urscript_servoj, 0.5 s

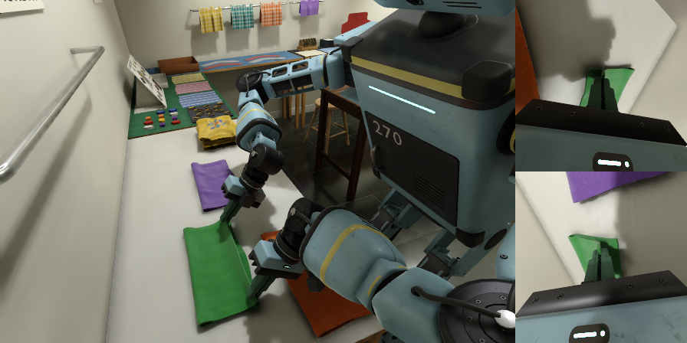R joints 99 40 -105 117 27 -73 5, 515 -159 819, 62 -1 -78, -78 0 -62, 3. L joints 101 26 -107 112 31 -78 10, 513 83 817, 61 1 -79, 79 1 61, 3. Torso joints 426. Base. Camera 585 399 1349, -25 -79 -56, -94 33 -5
servoj([1.7345, 0.6936, -1.8402, 2.0468, 0.4759, -1.2761, 0.0794]) # right
rq_move(248) # right
servoj([1.7602, 0.4601, -1.8634, 1.9490, 0.5379, -1.3576, 0.1793]) # left
rq_move(249) # left
set_torso([0.426])
set_base([0.000, 0.000, 0.0000])

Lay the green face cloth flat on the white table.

servoj([1.7091, 0.6949, -1.8501, 2.0591, 0.4397, -1.2858, 0.1010]) # right
rq_move(247) # right
servoj([1.7368, 0.4580, -1.8759, 1.9594, 0.5053, -1.3686, 0.2020]) # left
rq_move(255) # left
